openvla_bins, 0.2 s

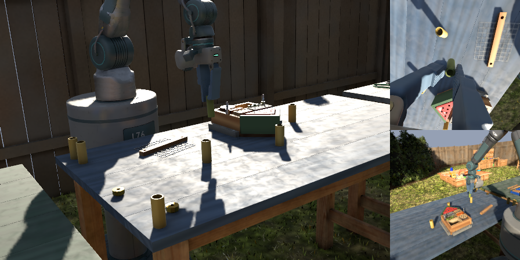R 39 -98 1291, 9 98 19, -54 -11 83, 19. Base. Camera 1191, -5 -96 -28

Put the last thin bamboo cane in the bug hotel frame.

148 116 166 127 128 127 0 128 128 128
